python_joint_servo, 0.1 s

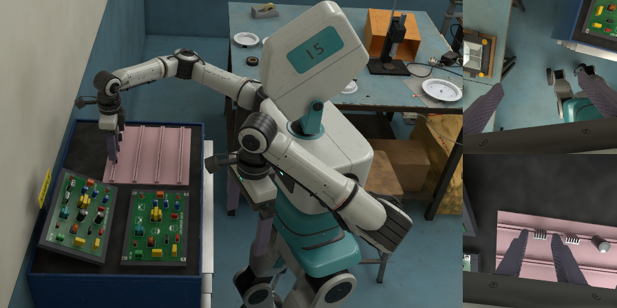R joints 97 58 -87 83 -87 99 47, 507 -385 54, 0 0 -100, -38 -93 0, 40. L joints 151 44 -110 89 -47 115 -133, 364 259 321, 0 0 -100, 0 -100 0, 128. Torso joints 380. Base. Camera 763 949 1202, -34 -68 -65, -91 40 7
right.servo_j([1.698, 1.010, -1.523, 1.444, -1.525, 1.732, 0.825])
right.gripper.move(0.040)
left.servo_j([2.639, 0.768, -1.926, 1.550, -0.816, 1.999, -2.327])
left.gripper.move(0.128)
torso.move(0.380)
base.move(0.000, 0.000, 0.000)

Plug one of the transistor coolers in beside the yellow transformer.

right.servo_j([1.677, 1.014, -1.527, 1.452, -1.533, 1.708, 0.828])
